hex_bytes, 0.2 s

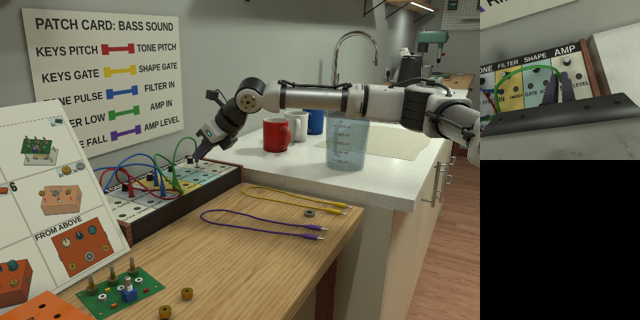R -105 289 967, -58 73 37, 53 -1 85, 8. Base. Camera 342, 0 30 95, 100 0 0

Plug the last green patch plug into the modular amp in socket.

7D6809832800800800FFF800800800
